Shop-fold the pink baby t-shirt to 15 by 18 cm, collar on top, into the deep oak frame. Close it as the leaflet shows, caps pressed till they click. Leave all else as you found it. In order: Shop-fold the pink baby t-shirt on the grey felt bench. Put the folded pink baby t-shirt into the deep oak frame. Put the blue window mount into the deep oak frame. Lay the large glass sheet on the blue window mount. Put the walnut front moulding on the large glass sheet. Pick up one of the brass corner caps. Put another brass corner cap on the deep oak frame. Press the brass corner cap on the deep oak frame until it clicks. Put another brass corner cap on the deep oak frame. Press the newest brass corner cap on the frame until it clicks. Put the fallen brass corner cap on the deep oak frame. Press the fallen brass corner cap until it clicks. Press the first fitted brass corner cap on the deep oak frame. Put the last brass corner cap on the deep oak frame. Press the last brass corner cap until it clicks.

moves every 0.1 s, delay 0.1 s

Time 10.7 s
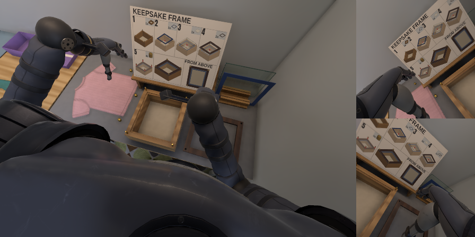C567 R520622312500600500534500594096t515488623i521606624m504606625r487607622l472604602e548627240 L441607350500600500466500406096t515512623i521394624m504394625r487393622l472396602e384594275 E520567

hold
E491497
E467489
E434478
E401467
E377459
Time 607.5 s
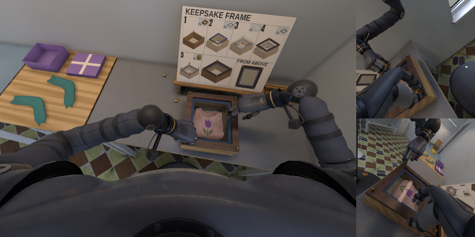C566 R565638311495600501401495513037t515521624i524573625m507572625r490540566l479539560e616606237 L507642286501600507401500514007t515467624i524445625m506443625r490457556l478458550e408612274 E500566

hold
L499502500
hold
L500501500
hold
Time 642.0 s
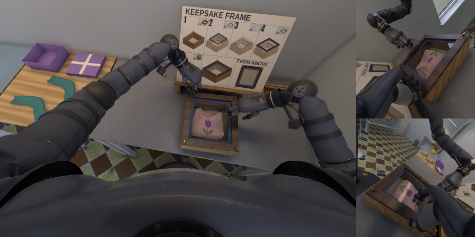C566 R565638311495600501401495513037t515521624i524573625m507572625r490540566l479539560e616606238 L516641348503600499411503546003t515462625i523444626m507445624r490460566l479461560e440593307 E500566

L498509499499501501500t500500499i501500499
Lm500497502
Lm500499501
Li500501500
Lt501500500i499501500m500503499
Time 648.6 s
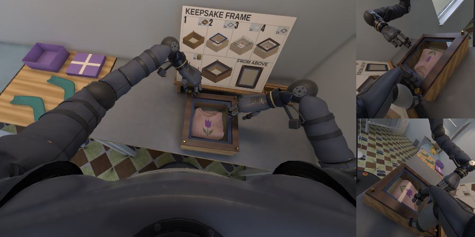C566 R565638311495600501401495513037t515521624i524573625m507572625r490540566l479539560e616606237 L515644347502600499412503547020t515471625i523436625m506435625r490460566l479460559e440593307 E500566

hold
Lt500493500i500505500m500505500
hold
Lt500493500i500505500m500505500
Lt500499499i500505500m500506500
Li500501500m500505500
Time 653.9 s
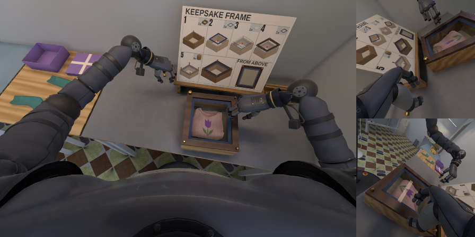C567 R565638311495600501401495513037t515521624i524573625m507572625r490540566l479539560e616606237 L485640362503600500402503481028t515475625i524431626m507432625r490460566l479461559e413596297 E500566

L482502509500487500500
L482502511500487500500
L485503513501487500500
L488505515500487500500
L491506517500487500500
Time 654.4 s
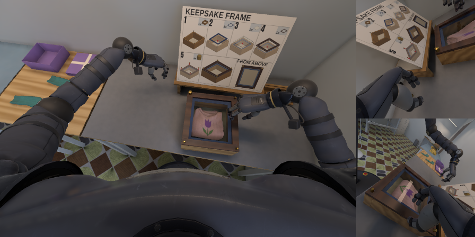C566 R565638311495600501401495513037t515521624i524573625m507572625r490540566l479539560e616606237 L477642368503600502409503458028t515475625i524431626m507432625r490460566l479461559e408596295 E500566

L493507518500487500500
L494508519501487500500
L496509520501487500500
L498510521500487500500
L503512523500488500500
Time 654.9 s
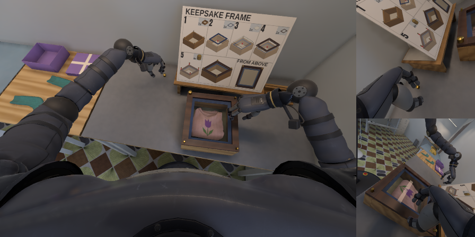C566 R565638311495600501401495513037t515521624i524573625m507572625r490540566l479539560e616606237 L473646379503600502422504437028t515475625i524431626m507432625r490460566l479461559e411597296 E500566

L508514523501488500500
L509513521501490501500
L507511517501492501500
L505508512501494500500
L503505507500496500500
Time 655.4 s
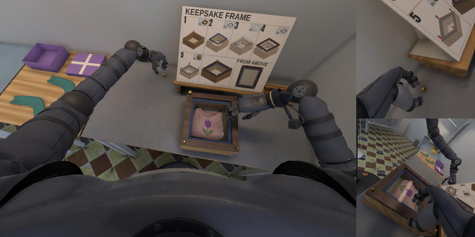C567 R565638311495600501401495513037t515521624i524573625m507572625r490540566l479539560e616606237 L476653389502600502435503424028t515475625i524431626m507432625r490460566l479461559e422597300 E500566

L502502504
hold
hold
hold
L500502500t500499500i500501500m499501500
L501504501
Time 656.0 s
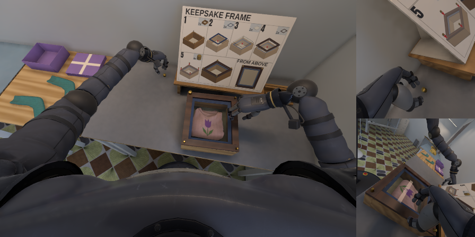C566 R565638311495600501401495513037t515521624i524573625m507572625r490540566l479539560e616606237 L477654391502600502437503422028t515475625i524431626m507432625r490460566l479461559e425597302 E500566

L502506503
L503507504
L503509504
L503510504
L503511505
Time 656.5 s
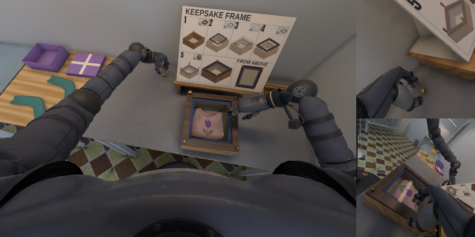C566 R565638311495600501401495513037t515521624i524573625m507572625r490540566l479539560e616606237 L479657392502600502437503422027t515474625i524432626m506433625r490460566l479461559e428596303 E500566

L503511505
L503511504
L502511504
L502511503
L501511501
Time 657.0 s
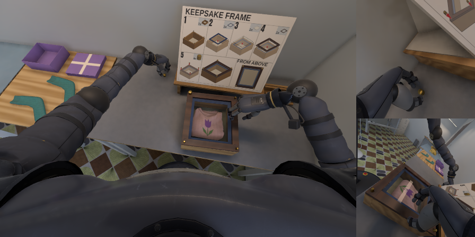C566 R565638311495600501401495513037t515521624i524573625m507572625r490540566l479539560e616606237 L480663395502600502437503422027t515474625i524432626m506433625r490460566l479461559e435596305 E500566

L500510501
L501508500
L501505500
L500504500
hold
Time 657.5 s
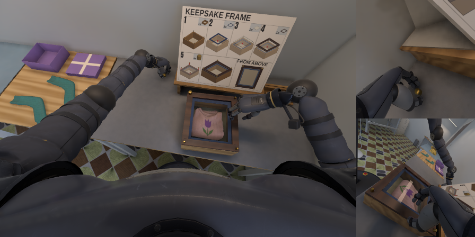C566 R565638311495600501401495513037t515521624i524573625m507572625r490540566l479539560e616606237 L480668395502600502437503422027t515474625i524432626m506433625r490460566l479461559e440595305 E500566

hold
hold
L499500500t500494500i500506500m500505500
hold
Lt500494500i500506500m500505500
L500500500t500494500i500506500m500505500
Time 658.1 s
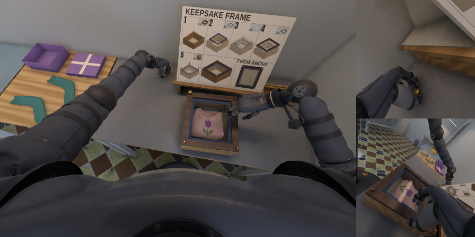C566 R565638311495600501401495513037t515521624i524573625m507572625r490540566l479539560e616606237 L480669395502600502437503422019t515470625i524437626m506436625r490460566l479461559e441595306 E500566

Lt500495500i500506500m500505500
Lt500494500i500507500m500505500
Lt500496499i499503499m500501499
Lt500491497i499504498m500503498r500500499l500500499
Lt501485494i498505497m500506496r500500497l501500497
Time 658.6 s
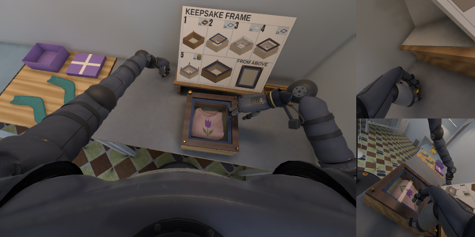C566 R565638311495600501401495513037t515521624i524573625m507572625r490540566l479539560e616606237 L480668395502600503437503422009t515466626i525443626m506441626r490460566l479461559e441595306 E500566

Lt501484494i498507497m500507497
Lt501486495r500500497
Lr500500497l501499498
Ll501500498
Lr500500497l500500498
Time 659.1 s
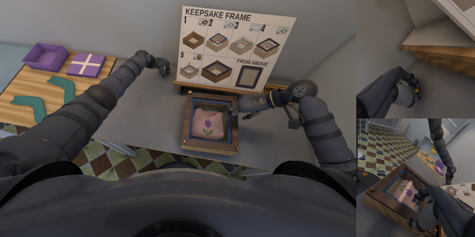C566 R565638311495600501401495513037t515521624i524573625m507572625r490540566l479539560e616606237 L480669395502600502437503422007t515464624i524442625m506441625r490460562l479460555e441595306 E500566

Lm500507497r500500497l500500498
hold
Lr500499498l500499498
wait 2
L499495499r499499499l500499499
L498490498
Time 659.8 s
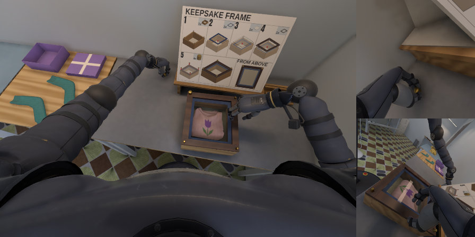C566 R565638311495600501401495513037t515521624i524573625m507572625r490540566l479539560e616606237 L480668395502600502437503422007t515464624i524442625m506441625r491459558l479460552e441595305 E500566

L496485496
L495482493r500499499l500499499
L494481489500502500500
L493482484500504500500e470502491
L493484481500505500500
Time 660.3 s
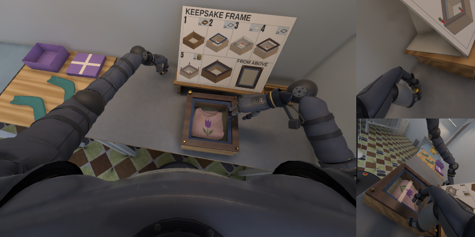C566 R565638311495600501401495513037t515521624i524573625m507572625r490540566l479539560e616606237 L478660392502600503436503423007t515464624i524442625m506441625r490458556l478458551e430597302 E500566

L494485479500505500500
L496487477499506500500
L497488477499507499500
L499490476499507499500
L501491476500508500500
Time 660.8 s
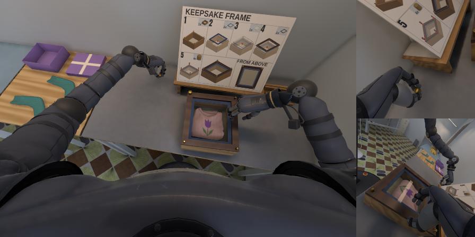C566 R565638311495600501401495513037t515521624i524573625m507572625r490540566l479539560e616606237 L476653380502600503428504431007t515464624i524442625m506441625r490458556l478458551e416599296 E500566

L503492476500508500500
L505493475499508500500
L505493475499508500500
L506493475499509500500
L506494476500508500500
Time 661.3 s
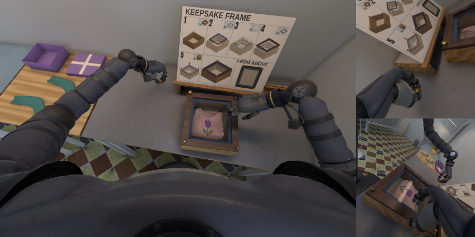C566 R565638311495600501401495513037t515521624i524573625m507572625r490540566l479539560e616606237 L478649366502600502418503442007t515464624i524442625m506441625r490458556l478458551e408600291 E500566

L507494476500508500500
L507495475499508500500
L508495475499508499500
L509496475500507500500
L510496475500507500500
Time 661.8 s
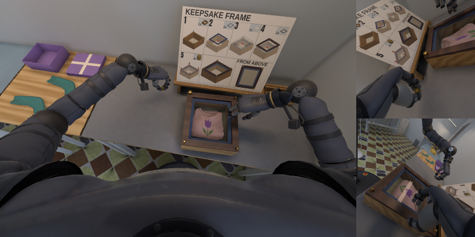C566 R565638311495600501401495513037t515521624i524573625m507572625r490540566l479539560e616606237 L482646353503600502411504455007t515464624i524442625m506441625r490458556l478458551e403600287 E500566

L508496476499507500500
L506495477499506500500
L505494478500506500500
L504493478500506500500
L503493477500507500500
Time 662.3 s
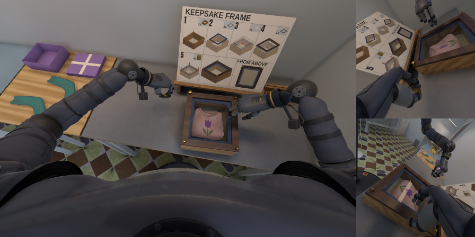C566 R565638311495600501401495513037t515521624i524573625m507572625r490540566l479539560e616606237 L486643340503600502406503466007t515464624i524442625m506441625r490458556l478458551e400601284 E500566

L503493475500508500500
L505493475499508500500
L506494475499508500500
L508495475500508500500
L509495475500508500500e497498500
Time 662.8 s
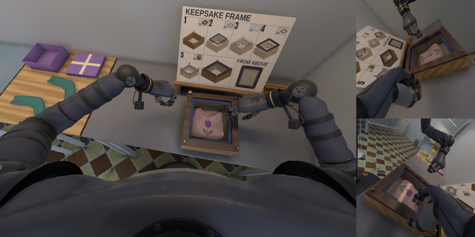C566 R565638311495600501401495513037t515521624i524573625m507572625r490540566l479539560e616606237 L488639327503600501402503480007t515464624i524442625m506441625r490458556l478458551e397600281 E500566

L510496475499508500500
L510496475499508500500
L510497475500508499500
L511497475500508499500
L511497475500507500500
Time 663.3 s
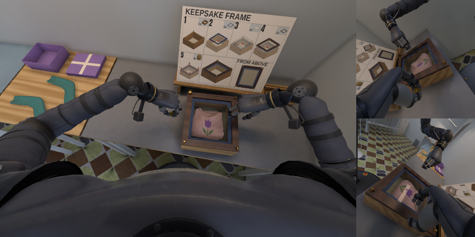C566 R565638311495600501401495513037t515521624i524573625m507572625r490540566l479539560e616606237 L493637313504600500400504495007t515464624i524442625m506441625r490458556l478458551e397600281 E500566

L511498475500507500500
L512499475499506500500t500488496r500499499
L512500475499505500500
L512501475500505500500
L512500475500505500500
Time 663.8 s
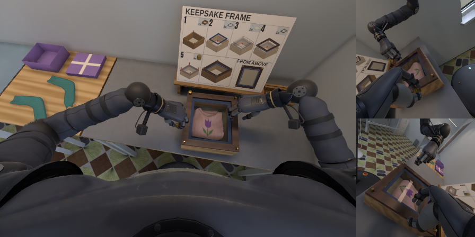C566 R565638311495600501401495513037t515521624i524573625m507572625r490540566l479539560e616606237 L500637300503600500400503506007t515464624i524442625m506441625r490457556l478458550e400603280 E500566

L512501476500505500500
L512503477500504500500
L511505481500503500500
L508506487
L505506491
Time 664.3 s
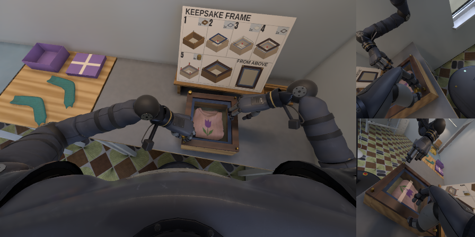C566 R565638311495600501401495513037t515521624i524573625m507572625r490540566l479539560e616606237 L506638288503600500401503513007t515464624i524442625m506441625r490457556l478458550e404607279 E500566

L503505495
L502503497
hold
L500500500
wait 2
L499500500
L498501500500500499500
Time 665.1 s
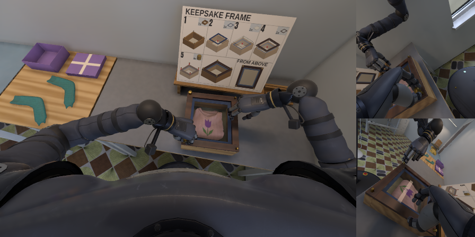C566 R565638311495600501401495513037t515521624i524573625m507572625r490540566l479539560e616606237 L507640286503600500401503513007t515464624i524442625m506441625r490457556l478458550e406609278 E500566

hold
L499501500500500499500
L499501500
L498501500500500499500
hold
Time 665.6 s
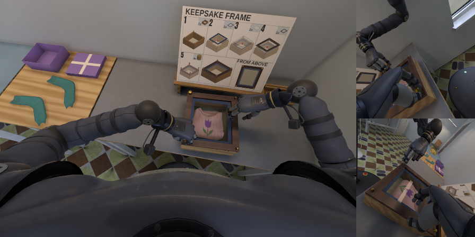C566 R565638311495600501401495513037t515521624i524573625m507572625r490540566l479539560e616606237 L507641286505600500401505513007t515464624i524442625m506441625r490457556l478458550e405608277 E500566

hold
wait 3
L501500500
hold
L500501499
L500501499
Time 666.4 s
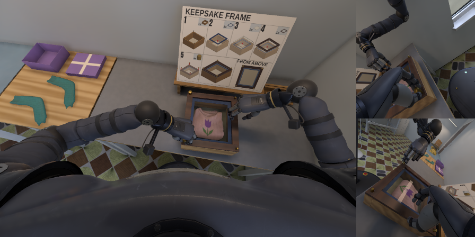C566 R565638311495600501401495513037t515521624i524573625m507572625r490540566l479539560e616606237 L507641286505600500401505513007t515464624i524442625m506441625r490457556l478458550e404608277 E500566

hold
hold
L500501500
hold
L500502500i499506498m499508496
L500502500
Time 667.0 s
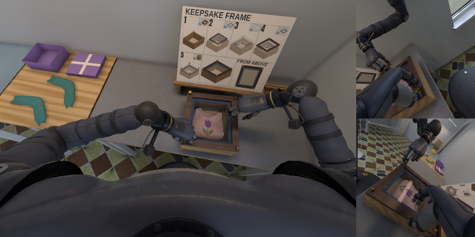C566 R565638311495600501401495513037t515521624i524573625m507572625r490540566l479539560e616606237 L507641286505600500401505513007t515464624i524442625m506441625r490457556l478458550e404609277 E500566

L500502500
hold
L500502500
hold
hold
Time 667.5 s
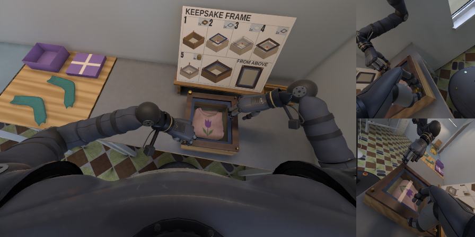C566 R565638311495600501401495513037t515521624i524573625m507572625r490540566l479539560e616606237 L507643286505600500401505513007t515464624i524443625m505441624r490457556l478458550e404609276 E500566

L500500500
hold
Lm500507498
hold
L500501500
hold
L500502500
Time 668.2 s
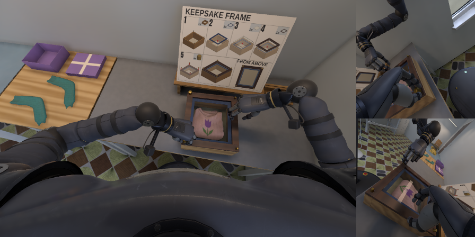C566 R565638311495600501401495513037t515521624i524573625m507572625r490540566l479539560e616606237 L507643286505600500401505513007t515464624i524443625m505441625r490457556l478458550e404609276 E500566

L500502500
L500502500
L500502500
L500502500
hold
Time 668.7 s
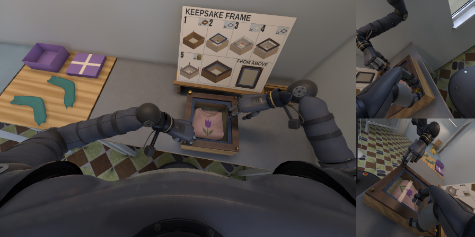C566 R565638311495600501401495513037t515521624i524573625m507572625r490540566l479539560e616606237 L507644286505600500401505513007t515464624i524443625m505441625r490457556l478458550e404609276 E500566

L500501500
hold
hold
Lt499491497i499505498m500505497
Lt500497499i500502499m500502499
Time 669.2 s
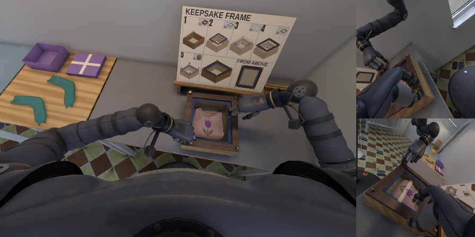C566 R565638311495600501401495513037t515521624i524573625m507572625r490540566l479539560e616606237 L507644286505600500401505513007t515464624i524443625m505441625r490457556l478458550e404609276 E500566

Lt500501500i500499500m500499500
Lt500502500i500497500m500498500
Lt500503500i500496500m500497500
Lt500504500i500496500m500496500
Lt500504500i500495500m500496500r500502504l500502504
